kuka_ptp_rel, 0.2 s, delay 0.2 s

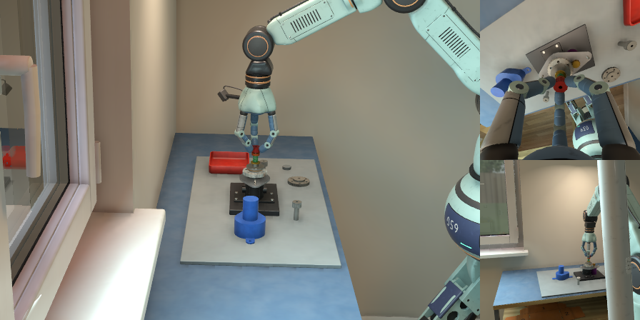R joints 24 30 82 4 60 138, 500 -228 158, 0 0 -100, -96 -27 0, 18, tips 0 -17 146, 15 9 146, -15 8 146. Torso joints 241. Base. Camera 1174 1484 781, -33 -88 -34, -94 34 3

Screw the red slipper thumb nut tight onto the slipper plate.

PTP_REL {A1 0.00, A2 -0.05, A3 0.06, A4 -0.01, A5 -0.05, A6 2.34}
GRIP(3.4)
